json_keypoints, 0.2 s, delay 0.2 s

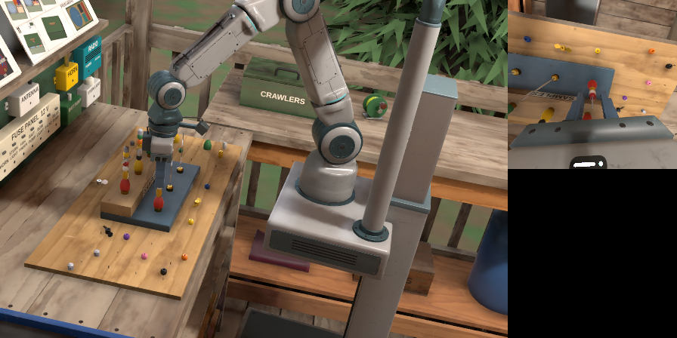R 430 269 122, 0 0 -100, -33 94 0, 30. Base. Camera 0 1448 865, 16 -86 -48, -96 -25 14
{"arm": {"points": [430.0, 269.2, 242.3, 438.0, 245.7, 122.3, 421.5, 292.9, 122.3]}, "base": [0.0, 0.0, 0.000]}

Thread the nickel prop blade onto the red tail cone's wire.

{"arm": {"points": [431.5, 268.0, 273.6, 434.0, 243.4, 153.6, 428.7, 293.1, 153.7]}}
